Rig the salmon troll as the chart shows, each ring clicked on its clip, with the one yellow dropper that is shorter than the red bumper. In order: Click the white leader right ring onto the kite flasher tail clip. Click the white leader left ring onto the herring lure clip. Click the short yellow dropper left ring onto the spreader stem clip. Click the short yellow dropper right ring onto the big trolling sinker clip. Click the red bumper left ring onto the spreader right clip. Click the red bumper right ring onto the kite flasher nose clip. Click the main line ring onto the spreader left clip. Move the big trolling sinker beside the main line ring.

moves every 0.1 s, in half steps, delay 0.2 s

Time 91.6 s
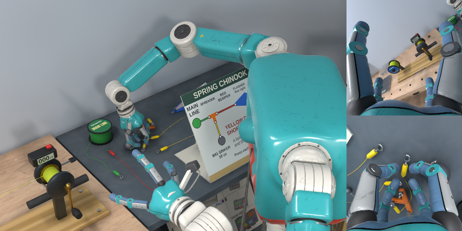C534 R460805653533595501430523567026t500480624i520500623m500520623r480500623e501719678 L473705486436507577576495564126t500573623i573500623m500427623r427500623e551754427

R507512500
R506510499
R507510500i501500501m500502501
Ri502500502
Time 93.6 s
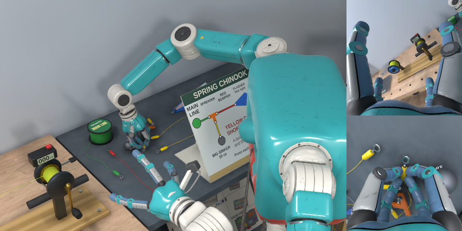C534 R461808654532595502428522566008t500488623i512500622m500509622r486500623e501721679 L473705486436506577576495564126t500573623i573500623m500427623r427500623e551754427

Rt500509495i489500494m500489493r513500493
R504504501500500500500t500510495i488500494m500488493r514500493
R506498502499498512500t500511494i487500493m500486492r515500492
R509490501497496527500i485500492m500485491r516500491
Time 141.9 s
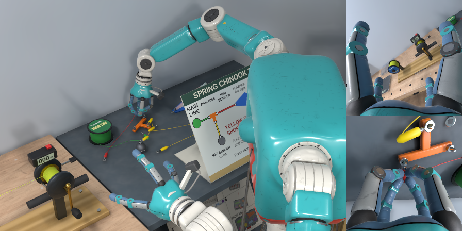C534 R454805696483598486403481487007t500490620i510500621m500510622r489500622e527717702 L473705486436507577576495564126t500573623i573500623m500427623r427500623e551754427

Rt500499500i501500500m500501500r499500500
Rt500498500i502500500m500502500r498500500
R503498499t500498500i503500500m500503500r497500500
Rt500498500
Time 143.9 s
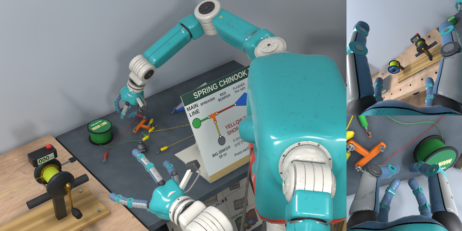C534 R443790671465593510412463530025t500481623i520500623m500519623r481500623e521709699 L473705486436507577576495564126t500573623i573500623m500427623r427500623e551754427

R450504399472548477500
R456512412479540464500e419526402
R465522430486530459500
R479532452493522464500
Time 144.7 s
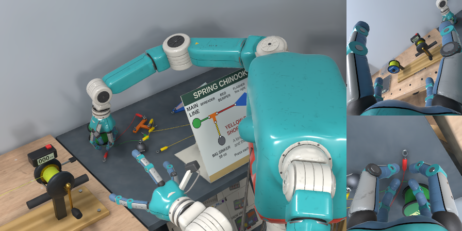C534 R429799639500600500437500578026t500480623i520500623m500520623r480500623e494723666 L473705486436507577576495564126t500573623i573500623m500427623r427500623e551754427

R502498501
hold
hold
hold
R499498502
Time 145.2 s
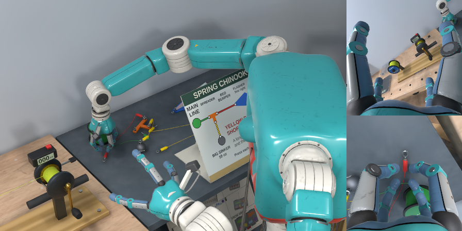C534 R429800640500600500437500578026t500480623i520500623m500520623r480500623e494725664 L473705486436507577576495564126t500573623i573500623m500427623r427500623e551754427

hold
hold
R503498499
R503508499500502500500
R502520501
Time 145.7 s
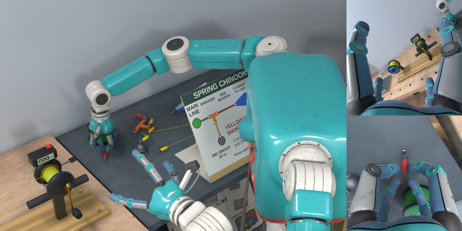C534 R428800640500600500437500578026t500480623i520500623m500520623r480500623e494725663 L473705486436507577576495564126t500573623i573500623m500427623r427500623e551754427

R500526500499502502500
R500524500
R503520499
R503516499
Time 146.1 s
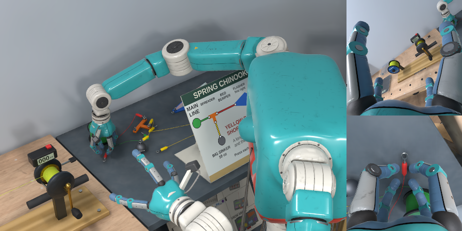C534 R428804640500600500438500579026t500480623i520500623m500520623r480500623e494727662 L473705486436507577576495564126t500573623i573500623m500427623r427500623e551754427

R500512500
R500508500
hold
hold
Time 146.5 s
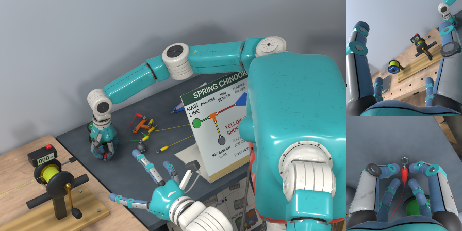C534 R428808640500600500439500579026t500480623i520500623m500520623r480500623e494730661 L473705486436507577576495564126t500573623i573500623m500427623r427500623e551754427

hold
hold
Rt500504500i496500500m500496500r504500500
Rr505500500
Rt500504500i495500500m500495500
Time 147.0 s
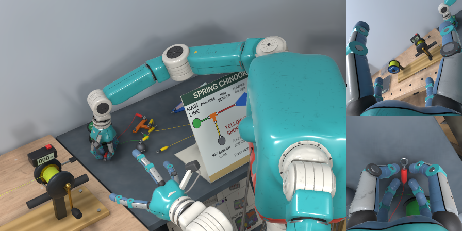C534 R428808640500600500439500579026t500480623i520500623m500520623r481500623e494730661 L473705486436507577576495564126t500573623i573500623m500427623r427500623e551754427

Rt500504500i495500500m500495500r505500500
Rt500504500i495500500m500495500r505500500
Rt500501500i499500500m500499500r501500500
Rt500509495i486500492m500485492r514500492
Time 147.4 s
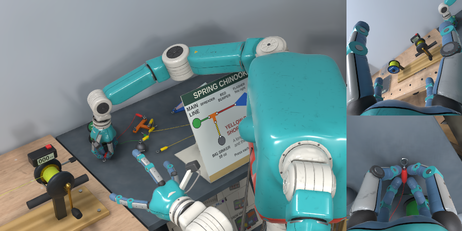C534 R428808640500600500439500579016t500485623i515500623m500515624r485500623e494730661 L473705486436507577576495564126t500573623i573500623m500427623r427500623e551754427

Rt500518488i473500481m500473481r527500481
Rt500524482i467500472m500466472r534500472
Rt500522484i469500475m500469474r532500474
Rt500519487i471500476m500470476r530500476
Rt500520486i470500475m500470475r531500475
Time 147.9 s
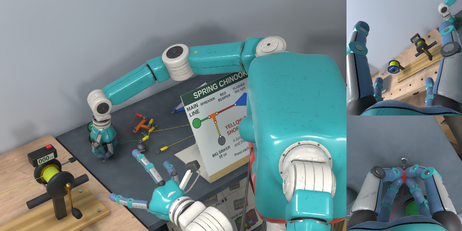C534 R428809640500600500439500579008t500490621i511500621m500511622r489500622e494730661 L473705486436507577576495564126t500573623i573500623m500427623r427500623e551754427

hold
R502496501
R502484501
R502466504
R505446511500498510500
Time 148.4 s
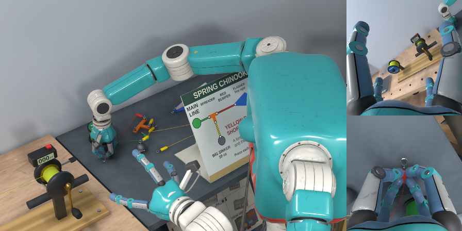C534 R428808640500600500439500579008t500490620i511500621m500511622r489500622e494730661 L473705486436507577576495564126t500573623i573500623m500427623r427500623e551754427

R508432517503496521500e523448573
R513426528504496537500e539434592
R518426534506494545500e554436595
R520420542506492541500
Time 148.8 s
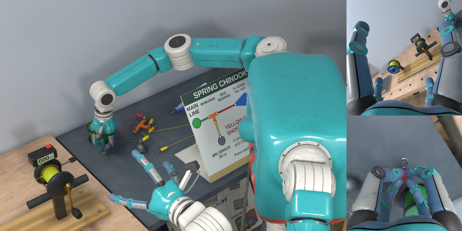C534 R429799642492600501438494578008t500490620i511500621m500511622r489500622e496723670 L473705486436507577576495564126t500573623i573500623m500427623r427500623e551754427

R520418552506490526500
R518418563508490513500
R518424573511490502500
R523432581511490498500
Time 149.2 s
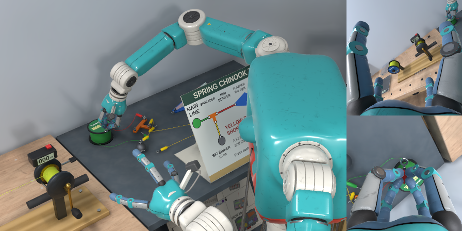C534 R432782651465593505438473574008t500490620i511500621m500511622r489500621e508711688 L473705486436506577576495564126t500573623i573500623m500427623r427500623e551754427

R525440584509490497500
R528450591511490495500
R532460596512490496500
R536470597512490496500e550478526
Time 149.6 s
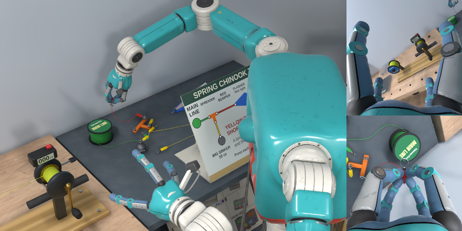C534 R436768668463593509433467567008t500490620i511500621m500511622r489500621e519703696 L473705486436506577576495564126t500573623i573500623m500427623r427500623e551754427

R542482596513490495500e554478524
R545494593513490495500
R552508591512490493500
R561522585512490493500
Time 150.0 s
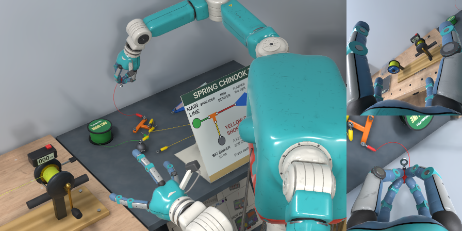C534 R443762689466593515427464558008t500490620i511500621m500511622r489500621e530698702 L473705486436507577576495564126t500573623i573500623m500427623r427500623e551754427

R565534575510490492500
R566546566510490492500
R566556559510490492500
R567564550507490493500
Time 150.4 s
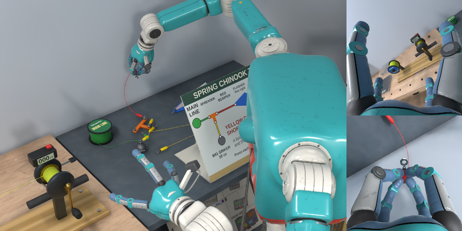C534 R456766707469593520421463549008t500490620i511500621m500511622r489500621e542697707 L473705486436507577576495564126t500573623i573500623m500427623r427500623e551754427

R567568540507490493500
R566574528498492484500
R562578515485492473500
R555574501475492466500
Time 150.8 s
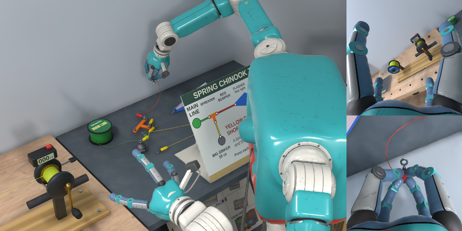C534 R470780719472593523416465541008t500490620i511500621m500511622r489500621e550698709 L473705486436507577576495564126t500573623i573500623m500427623r427500623e551754427

R548564486472494467500
R539550478476494474500
R531538475484496484500
R520522482493498493500e489504498
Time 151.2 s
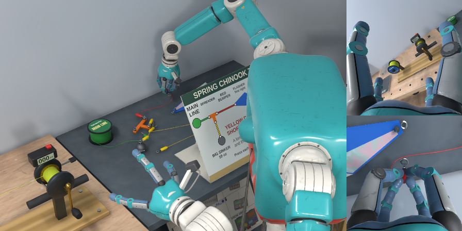C534 R482796719493599507409490539008t500490620i511500621m500511622r489500621e547703710 L473705486436507577576495564126t500573623i573500623m500427623r427500623e551754427

hold
hold
R502498501
hold
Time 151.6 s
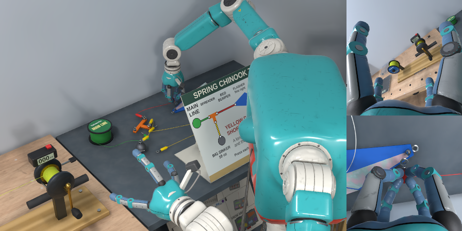C534 R487802715500600500407500538008t500490620i511500621m500511622r489500621e545705709 L473705486436507577576495564126t500573623i573500623m500427623r427500623e551754427

hold
R499502494499500502500
R498506489498500503500
R498508489498500506500
R497508493
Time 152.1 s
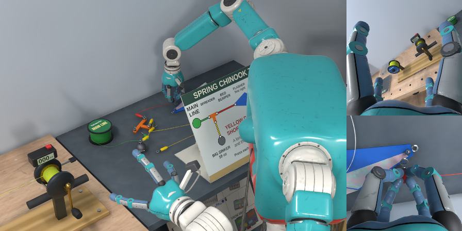C534 R487802715500600500407500538008t500490620i511500621m500511622r489500621e545705709 L473705486436507577576495564126t500573623i573500623m500427623r427500623e551754427

R501510496
R501510498
R502510501
R500510500
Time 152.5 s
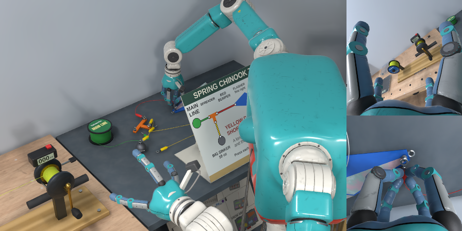C534 R486805713497600499407498538008t500490620i511500621m500511622r489500621e545706709 L473705486436507577576495564126t500573623i573500623m500427623r427500623e551754427

R501508498
hold
R502498501
Rt500519487m501469474
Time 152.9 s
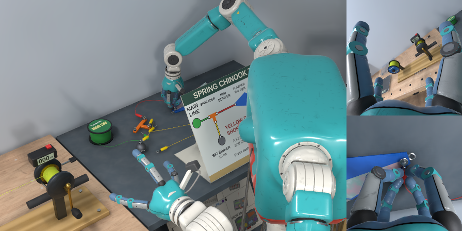C534 R486807713497600499407498538008t500490620i511500621m500511622r489500621e544707709 L473705486436507577576495564126t500573623i573500623m500427623r427500623e551754427

hold
R500492500
R500488500
R500490500
hold
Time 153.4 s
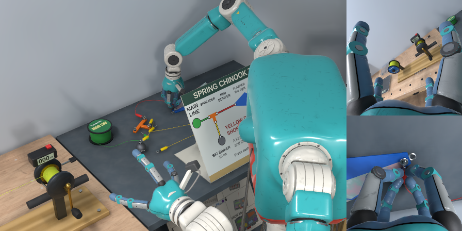C534 R486807713497600499407498538008t500490620i511500621m500511622r489500621e544707709 L473705486436507577576495564126t500573623i573500623m500427623r427500623e551754427

hold
hold
hold
hold
R501498498
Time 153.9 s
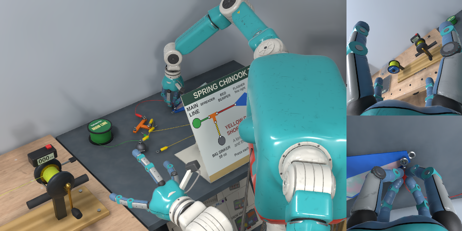C534 R486806713497600499407498538008t500490620i511500621m500511622r489500621e544707709 L473705486436507577576495564126t500573623i573500623m500427623r427500623e551754427

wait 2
R503498499
hold
R502490504
R500476510500498500500
R500472522507488493500
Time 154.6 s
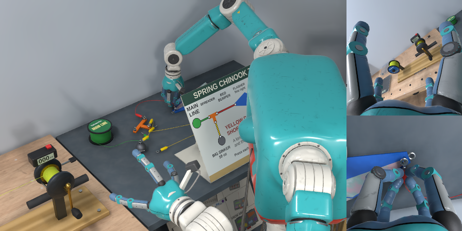C534 R486806713497600499407498538008t500490620i511500621m500511622r489500621e544707709 L473705486436507577576495564126t500573623i573500623m500427623r427500623e551754427

R499480533520474477500
R500492536531466465500
R498500532535464456500
R497504529535466451500
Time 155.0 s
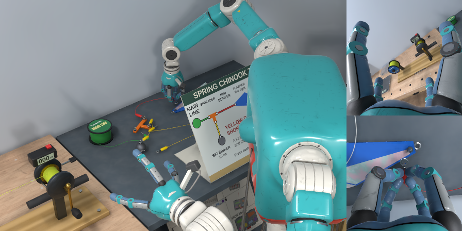C534 R486802718504600506404502529007t500490620i511500621m500511622r489500621e543706709 L473705486436506577576495564126t500573623i573500623m500427623r427500623e551754427

R497508529534468450500
R498516525529476457500
R498524518522486471500
R500522510513494485500
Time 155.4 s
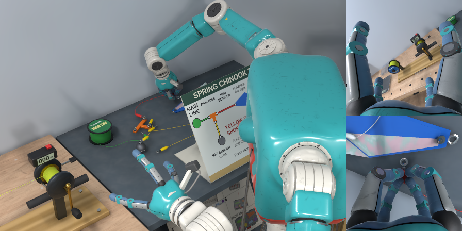C534 R487803725532588534405531508007t500490620i511500621m500511622r489500621e529713703 L473705486436507577576495564126t500573623i573500623m500427623r427500623e551754427

R502510504
hold
hold
hold
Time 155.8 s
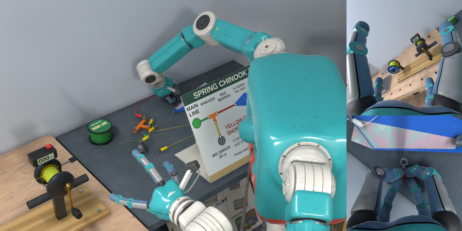C534 R486807728541579546410544506007t500490620i511500621m500511622r489500621e521720698 L473705486436507577576495564126t500573623i573500623m500427623r427500623e551754427

R500502500t500514491i475501482m501475481r524501482
R500506500t500507496i489501494m501489494r510501494
Rt500503498i494500497m500494497r506500497
R501498498499500502500t500501500i499500500m500499500r501500500
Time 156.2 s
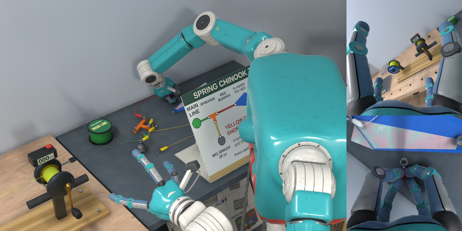C534 R486807728541579546410543506008t500490620i511500621m500511622r489500621e521720698 L473705486436507577576495564126t500573623i573500623m500427623r427500623e551754427

R501490498493500507500t500501500i499500500m500499500
R500482500484500513500t500500499i500500499m500500499r501500499e522472517
R505480503470500526500t500498499i502500499m500501499r499500499e551458532
R508482506458500537500t500496499i504500499m500504499r497500499e574458540
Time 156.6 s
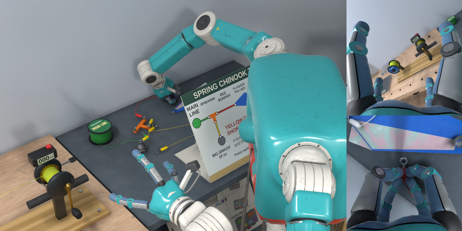C534 R486808728539581544409542505010t500489621i512500622m500512622r487500623e522719699 L473705486436507577576495564126t500573623i573500623m500427623r427500623e551754427

R512484508451500544500t500497500i504500500m500504500r496500500
R512486511450500546500t500497502i504500501m500505501r496500501
R514486512450500546500t500496502i504500501m500504501r496500501
R513484513453500545500t500496502i504500501m500503501r497500501
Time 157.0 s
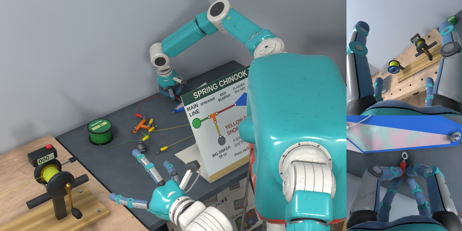C534 R487805728518597519402519497015t500486620i515500621m500515621r485500621e536711707 L473705486436506577576495564126t500573623i573500623m500427623r427500623e551754427

R515484517460500538500t500497501i503500501m500503501r497500501
R516486516471500529500t500498501
R510490509484500516500i501500501
hold
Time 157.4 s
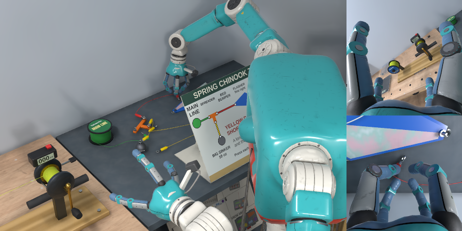C534 R489802730487598485401486496023t500482622i519500622m500519622r481500623e550709711 L473705486436506577576495564126t500573623i573500623m500427623r427500623e551754427

Rt500499500
hold
R502498501498502499500
R504498508500516500500
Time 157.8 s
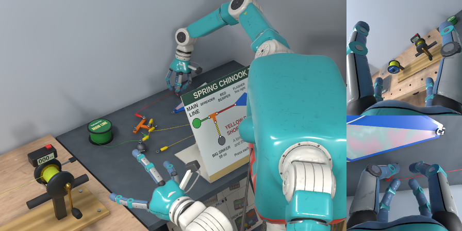C534 R490801731480596478402479497026t500480623i520500623m500520623r480500623e552709711 L473705486436507577576495564126t500573623i573500623m500427623r427500623e551754427

R510498514500534500500
R514498519500552500500
R512498518501562503500
R511500519499556504500
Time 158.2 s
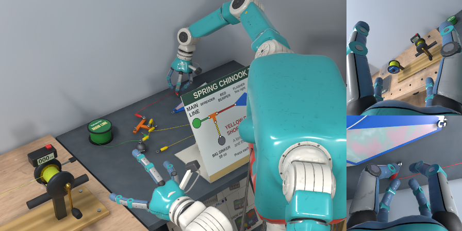C534 R491801733477596482403479514026t500480623i520500623m500520623r480500623e553708711 L473705486436507577576495564126t500573623i573500623m500427623r427500623e551754427

R511504519498542503500
R507502512499524502500
R502500504
hold
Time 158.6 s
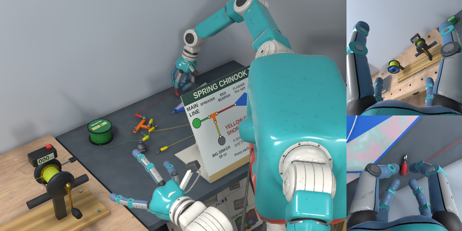C534 R493802738470595491415478548026t500480623i520500623m500520623r480500623e557705712 L473705486436507577576495564126t500573623i573500623m500427623r427500623e551754427

R500498500500500500500
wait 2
R497506501500506500500
R493516500500510500500
R490520500500510500500
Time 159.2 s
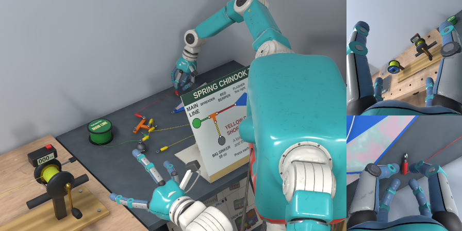C534 R493802738470595492416478550026t500480623i520500623m500520623r480500623e557705712 L473705486436507577576495564126t500573623i573500623m500427623r427500623e551754427

R493520500
R496518499
R496514499500502500500
R496510499e485504497
